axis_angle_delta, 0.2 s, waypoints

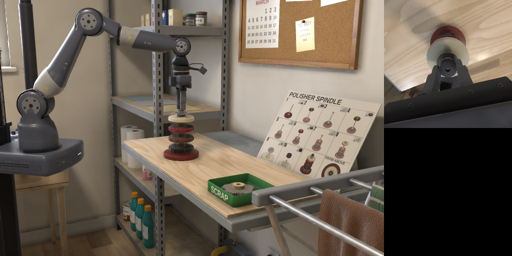R 580 157 1052, 0 0 -100, 52 -85 0, 33. Base. Camera 950 -1282 1277, -22 95 -21, 97 22 0

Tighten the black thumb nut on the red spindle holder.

position: 0.0 0.0 0.0; rotation: 0.00 0.00 1.00 12.5; gripper: 4.3
base: 0.0 0.0 0.0
